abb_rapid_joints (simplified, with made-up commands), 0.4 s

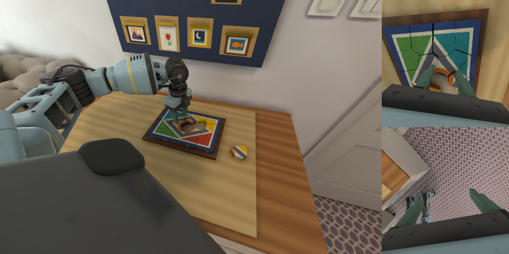R joints 39 122 12 108 126 -97 21, 376 -446 333, 0 0 -100, 0 -100 0, 110. L joints 103 66 -73 99 -98 91 128, 511 410 56, 1 0 -100, 99 12 1, 49. Torso joints 334. Base. Head 43 46. Camera 197 55 476, 51 48 -71, 68 -73 0
T_ROB_R: MoveAbsJ [38.8,121.7,11.5,107.5,125.9,-96.5,21.0], v10, fine, tool0;
T_ROB_R: g_MoveTo 110.0;
T_ROB_L: MoveAbsJ [103.0,66.1,-72.7,98.8,-97.8,90.5,128.3], v10, fine, tool0;
T_ROB_L: g_MoveTo 49.3;
Set_torso [334.3];
Set_base [0.0,0.0,0.0];
Set_head [42.9,45.6];

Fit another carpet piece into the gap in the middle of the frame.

T_ROB_R: MoveAbsJ [38.9,121.7,11.5,107.6,125.9,-96.5,21.1], v10, fine, tool0;
T_ROB_L: MoveAbsJ [101.9,74.5,-71.1,106.0,-95.5,90.5,127.5], v150, fine, tool0;
T_ROB_L: g_MoveTo 66.3;
Set_base [-0.1,0.2,0.0];
